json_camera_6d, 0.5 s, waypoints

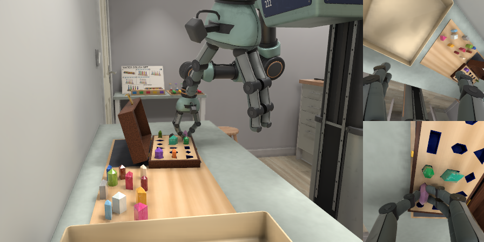R 17 47 1124, -7 94 34, -96 3 -28, 9, tips 0 -14 145, 12 12 146, -12 12 146. L 65 -30 463, -4 89 46, -64 -38 67, 126, tips 0 75 145, 12 -74 147, -12 -74 147. Base. Camera 348, 0 -98 -21
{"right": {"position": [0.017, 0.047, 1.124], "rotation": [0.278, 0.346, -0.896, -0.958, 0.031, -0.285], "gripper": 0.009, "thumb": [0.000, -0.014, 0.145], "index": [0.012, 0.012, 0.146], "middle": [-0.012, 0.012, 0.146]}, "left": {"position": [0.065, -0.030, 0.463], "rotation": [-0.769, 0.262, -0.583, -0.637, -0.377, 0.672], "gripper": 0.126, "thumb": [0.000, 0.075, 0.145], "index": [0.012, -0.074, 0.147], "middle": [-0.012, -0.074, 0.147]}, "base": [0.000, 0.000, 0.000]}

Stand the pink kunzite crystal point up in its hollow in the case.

{"right": {"position": [0.016, 0.053, 1.125], "rotation": [0.278, 0.346, -0.896, -0.958, 0.031, -0.285], "gripper": 0.000, "thumb": [0.000, -0.012, 0.145], "index": [0.012, 0.010, 0.146], "middle": [-0.012, 0.010, 0.146]}, "left": {"position": [0.065, -0.030, 0.463], "rotation": [-0.769, 0.261, -0.583, -0.637, -0.376, 0.672], "gripper": 0.126, "thumb": [0.000, 0.075, 0.145], "index": [0.012, -0.074, 0.147], "middle": [-0.012, -0.074, 0.147]}, "base": [0.000, 0.000, 0.000]}
